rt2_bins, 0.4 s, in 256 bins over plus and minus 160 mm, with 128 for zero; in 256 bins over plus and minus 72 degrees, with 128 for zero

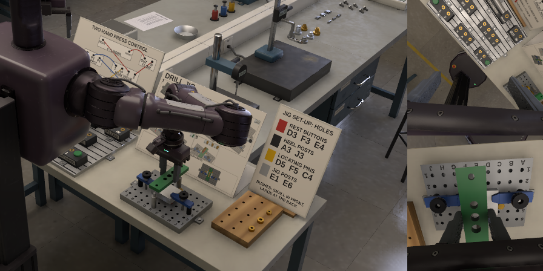R 374 -219 119, 0 0 -100, 6 100 0, 39. L 368 250 453, 0 0 -100, 64 -77 0, 110. Base. Camera -858 -992 1274, 73 39 -57, 52 -85 8

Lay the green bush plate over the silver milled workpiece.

0 129 134 118 127 128 127 188 127 128 128 128 128 128 0 128 128 128
